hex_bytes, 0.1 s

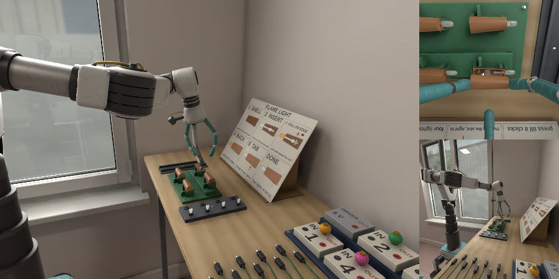R -20 400 962, 20 98 8, 15 -11 98, 53, tips 0 -35 199, 31 19 200, -24 14 198. Base. Camera 492, 0 33 95, 100 0 0

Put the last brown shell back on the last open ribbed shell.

80A7F883B7FD8047F4C8C800800800800800800800800800800800800
